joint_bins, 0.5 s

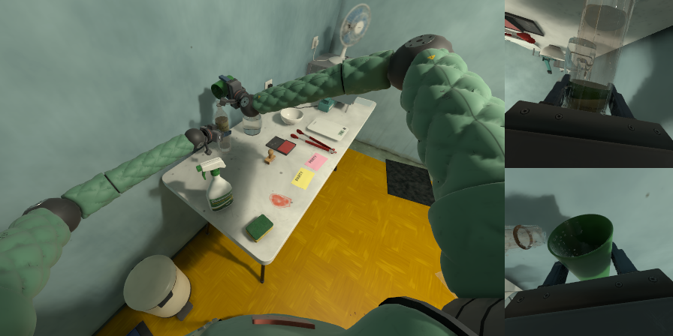R joints 99 27 -121 90 -33 -41 -139, 1017 18 346, 86 50 5, -11 9 99, 66. L joints 54 34 -67 88 34 -23 28, 976 42 131, 73 -57 -36, 61 79 -1, 63. Torso joints 691. Camera 146 -9 710, 68 -8 -73, -12 -99 0

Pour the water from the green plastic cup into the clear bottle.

126 139 139 133 154 150 156 148 128 128 128 128 128 128 128 140 128
